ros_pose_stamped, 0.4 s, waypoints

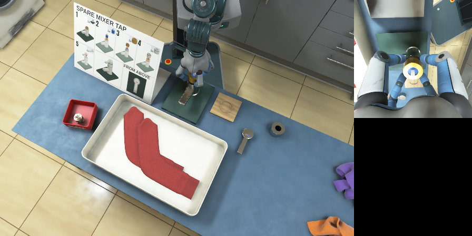R 476 -51 139, 0 0 -100, -22 97 0, 55, tips 0 -37 157, 37 0 157, 0 37 157, -37 0 157. Base. Camera 1047 -143 1057, -39 1 -92, 4 100 0
pose: {position: {x: 0.4764, y: -0.0513, z: 0.1390}, orientation: {x: 0.113, y: -0.994, z: -0.001, w: 0.000}}
gripper: {position: 0.0545}
thumb: {thumb_x: 0.0000, thumb_y: -0.0366, thumb_z: 0.1571}
index: {index_x: 0.0368, index_y: 0.0000, index_z: 0.1575}
middle: {middle_x: 0.0000, middle_y: 0.0369, middle_z: 0.1575}
ring: {ring_x: -0.0372, ring_y: 0.0000, ring_z: 0.1574}
base: {forward: 0.0000, left: 0.0000, turn_left: 0.000}

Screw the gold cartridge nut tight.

pose: {position: {x: 0.4766, y: -0.0514, z: 0.1396}, orientation: {x: 0.474, y: -0.881, z: -0.001, w: 0.001}}
thumb: {thumb_x: 0.0000, thumb_y: -0.0367, thumb_z: 0.1570}
index: {index_x: 0.0369, index_y: 0.0000, index_z: 0.1574}
middle: {middle_x: 0.0000, middle_y: 0.0365, middle_z: 0.1574}
ring: {ring_x: -0.0373, ring_y: 0.0000, ring_z: 0.1574}
base: {forward: 0.0001, left: 0.0000, turn_left: 0.000}
